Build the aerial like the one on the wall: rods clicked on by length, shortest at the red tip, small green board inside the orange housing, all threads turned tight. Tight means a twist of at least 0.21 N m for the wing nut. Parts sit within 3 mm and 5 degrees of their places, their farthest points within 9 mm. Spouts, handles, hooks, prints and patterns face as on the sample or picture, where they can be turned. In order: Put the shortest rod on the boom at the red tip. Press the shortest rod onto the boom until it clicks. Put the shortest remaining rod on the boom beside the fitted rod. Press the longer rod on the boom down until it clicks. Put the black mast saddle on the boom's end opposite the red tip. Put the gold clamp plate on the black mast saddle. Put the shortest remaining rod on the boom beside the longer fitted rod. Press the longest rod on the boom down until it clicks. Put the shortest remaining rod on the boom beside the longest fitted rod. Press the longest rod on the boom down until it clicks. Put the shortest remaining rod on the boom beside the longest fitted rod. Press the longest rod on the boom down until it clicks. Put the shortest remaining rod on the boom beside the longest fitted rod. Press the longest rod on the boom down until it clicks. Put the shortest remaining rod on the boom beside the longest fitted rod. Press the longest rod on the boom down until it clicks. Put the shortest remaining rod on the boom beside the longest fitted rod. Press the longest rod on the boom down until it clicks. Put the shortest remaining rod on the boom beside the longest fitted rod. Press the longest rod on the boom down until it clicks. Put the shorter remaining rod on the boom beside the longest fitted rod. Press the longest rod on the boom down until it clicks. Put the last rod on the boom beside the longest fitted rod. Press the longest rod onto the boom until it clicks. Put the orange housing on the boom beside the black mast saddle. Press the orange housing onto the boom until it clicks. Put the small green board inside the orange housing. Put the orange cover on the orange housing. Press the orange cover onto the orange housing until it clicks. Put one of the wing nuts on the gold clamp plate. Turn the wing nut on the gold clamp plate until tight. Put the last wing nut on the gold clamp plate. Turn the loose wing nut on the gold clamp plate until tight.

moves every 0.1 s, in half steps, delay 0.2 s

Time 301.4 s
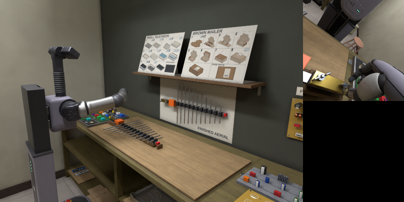C513 R421619654500600500403500476005t513527604i513553605m506536562r492534555e444575589

R500506496500648500500e541472385
R498502498502644502500
R496500500502638502500t501499501
R496500502504622502500i500499500
R496500500502606502500
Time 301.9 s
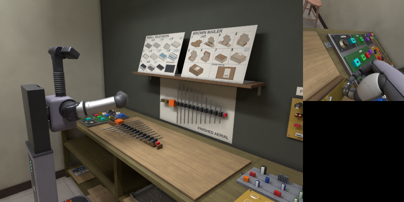C513 R422621653501600499426502568006t512527604i513553605m506536562r492534555e452571569

R496500500502594502500
R496500500500590502500i499499500
R498498500500590500500
R498498502500592500500t502501500
R500498502502596500500
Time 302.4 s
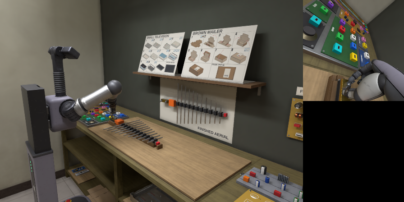C513 R421621653500600500494501600007t512525605i513553605m506536562r492534555e445549565

R500500502502612500500
R500498502502626500500i500498500
R498498502502612500500
R498498500502584500500t505502499
R498498500500562500500
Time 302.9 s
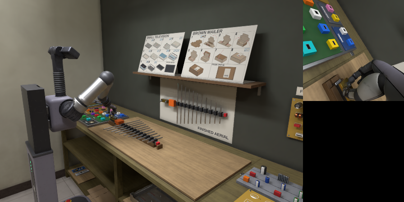C513 R421621654500600499567500574007t510525605i513553606m506536562r492534555e432536576

R498500498500552500500t506503499
R500498500500488500500e507500493
Rt507504499i499499499
R500498498t508504500
hold
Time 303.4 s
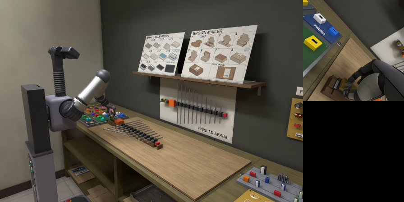C513 R421621654500600500586500551007t510525604i513553606m506536562r492534555e424534584

hold
R498498502500530500500t505504499
R500498502500558500500
R500498504500580500500e463508553
R500498504500584500500t506505499
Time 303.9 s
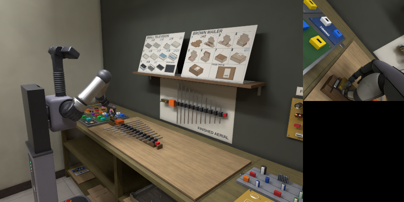C513 R422621653500600500586500551007t512525605i513553605m506536562r492534555e426534582

R500498502500586500500t508505499
R500498502500580498500e469522549
R500498502500558498500t511506499
Rt512506499
Rt513506499i498498499
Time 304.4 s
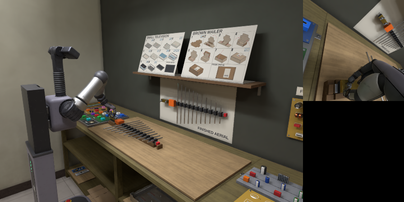C513 R422621654500600500600500493007t508525604i513553605m506536562r492534555e418537593

Rt515506499
Rt516506499
hold
Rt517507498i498497499
Rt518507498
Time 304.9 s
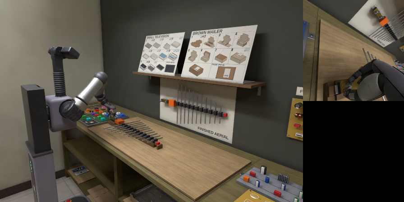C513 R422621654500600501599500486007t508525604i513553605m506536562r492534555e418538595

Rt518507498
R498498500498502500500t519506498i498498499
R498498498498474500500t519497499i497508500
R496498498500428500500t520486498i496519499e524480458
R496498496500392500500t520478498i496527498
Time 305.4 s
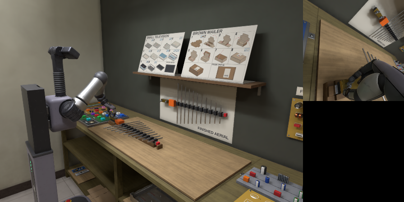C513 R422621654500600500599500486007t510525604i513554605m506536562r492534555e418538595

R494498495500376500500t505480499i498522498e556482419
R494492495500388500500t489489501i501507500
R496484498500414500500t487496501i503498501
R498476500500442500500t490500501
R498470500500466500500t493501501
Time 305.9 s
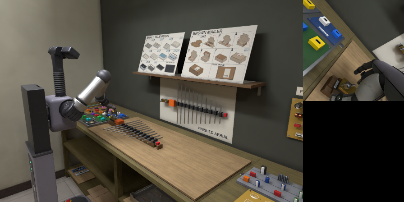C513 R421620654500600500581500559042t522503604i511579604m506536562r492534555e426535583

R496448500500478500500t496501500
R492420499500486500500e502482456
R476396498500488500500e492474453
R454382498500490500500e484470458
R428384495500488500500e471468469
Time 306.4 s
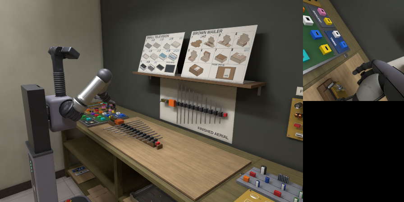C513 R421610653500600500565500576040t513503604i513576605m506536562r492534555e429532573

R408394496500488500500e464468481
R408414496500488500500e463472491
R420434495500490500500e468478497
R444458497
R470476499
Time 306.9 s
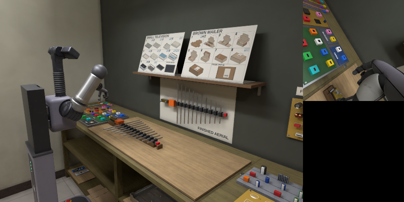C513 R405587653500600501558500582040t513503604i513576605m506536562r492534555e423526566

hold
R498498500
hold
hold
hold
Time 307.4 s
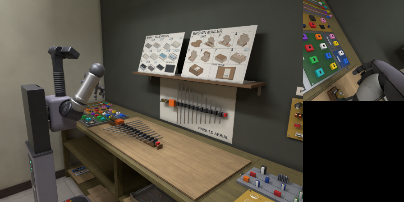C513 R400583652500600500556500583040t513503604i513576605m506536562r492534555e420524566

hold
hold
hold
hold
hold
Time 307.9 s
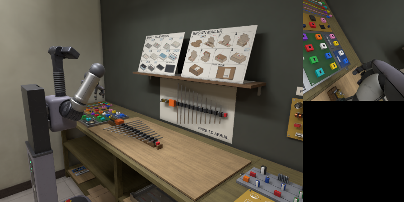C513 R400583652500600500556500583040t513503604i513576605m506536562r492534555e420524566

done
